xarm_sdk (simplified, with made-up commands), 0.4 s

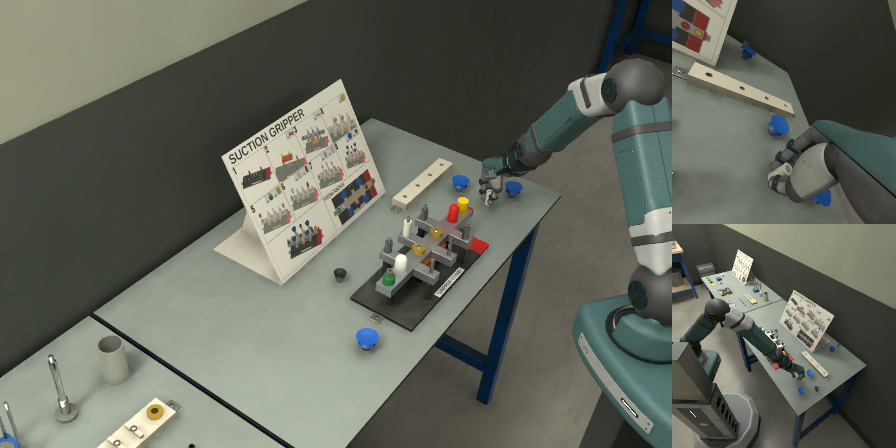R 49 -578 854, 0 0 -100, -5 -100 0, 6, tips 15 35 124, 24 54 126, 6 57 125. Base. Camera 898 680 1906, -27 -74 -62, -95 31 5
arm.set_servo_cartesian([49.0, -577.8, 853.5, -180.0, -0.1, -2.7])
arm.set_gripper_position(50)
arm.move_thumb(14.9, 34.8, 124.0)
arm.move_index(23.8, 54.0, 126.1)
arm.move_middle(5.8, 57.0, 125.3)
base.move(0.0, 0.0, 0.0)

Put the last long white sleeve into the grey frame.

arm.set_servo_cartesian([87.4, -539.2, 910.1, -180.3, -0.2, 1.3])
arm.set_gripper_position(0)
arm.move_thumb(16.8, 50.5, 118.7)
arm.move_index(22.1, 44.0, 121.9)
arm.move_middle(5.5, 49.7, 122.2)
base.move(0.1, 0.0, 0.0)
